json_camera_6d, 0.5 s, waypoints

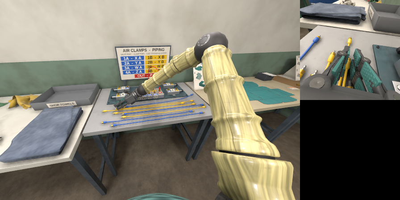R -249 45 775, -85 53 6, -18 -39 90, 13. Base. Head -18 34. Camera 509, 0 -82 -57
{"arm": {"position": [-0.249, 0.045, 0.775], "rotation": [-0.501, -0.753, -0.428, -0.177, -0.395, 0.902], "gripper": 0.013}, "base": [0.000, 0.000, 0.000], "head": [-0.321, 0.601]}

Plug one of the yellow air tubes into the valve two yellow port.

{"arm": {"position": [-0.238, 0.000, 0.749], "rotation": [-0.594, -0.680, -0.430, -0.176, -0.411, 0.894], "gripper": 0.000}, "base": [0.000, 0.000, 0.000], "head": [-0.320, 0.601]}
